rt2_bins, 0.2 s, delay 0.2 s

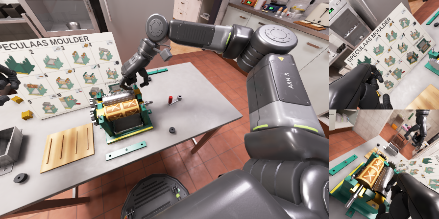R 495 -82 944, -1 0 -100, -1 100 0, 19, tips 17 24 107, 17 71 108, 6 44 64, -10 43 56, -22 42 51. L 510 260 1013, 0 0 -100, -98 19 0, 17, tips 17 -24 107, 17 -70 108, 6 -43 74, -10 -40 66, -21 -39 60. Base. Camera 141 -32 1266, 53 -29 -80, -40 -91 6

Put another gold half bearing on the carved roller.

0 128 128 128 128 128 128 207 128 128 128 128 127 128 128 128 131 128 128 131 129 126 132 128 128 128 128 128 128 210 128 128 128 128 128 128 128 128 128 128 128 128 128 128 128 128 128 128
